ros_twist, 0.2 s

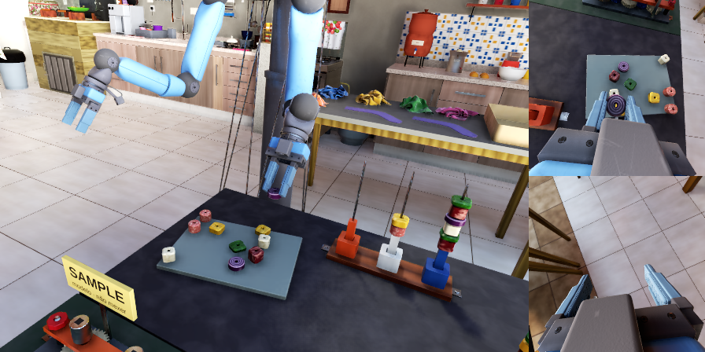R 651 -215 188, 58 0 -82, 0 -100 0, 94. L 460 446 155, 62 16 -77, 25 -97 0, 33. Base. Camera 1034 890 536, -69 -58 -43, -66 75 6

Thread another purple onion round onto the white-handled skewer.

right_twist: {linear: {x: 0.000, y: 0.000, z: 0.000}, angular: {x: 0.00, y: 0.00, z: 0.00}}
right_gripper: {position: 0.094}
left_twist: {linear: {x: -0.051, y: 0.184, z: 0.143}, angular: {x: 0.00, y: 0.00, z: 0.00}}
left_gripper: {position: 0.031}
cmd_vel: {linear: {x: 0.000, y: 0.000}, angular: {z: 0.00}}
